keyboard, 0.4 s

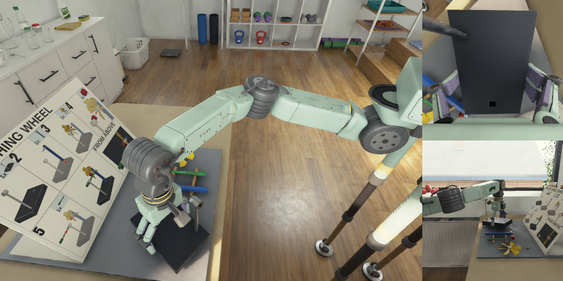R -116 545 285, 0 100 0, -67 0 -74, 110. Base. Camera 1405, -1 67 75, 100 1 0

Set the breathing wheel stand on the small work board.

> d8 f7 w7 q25 x10
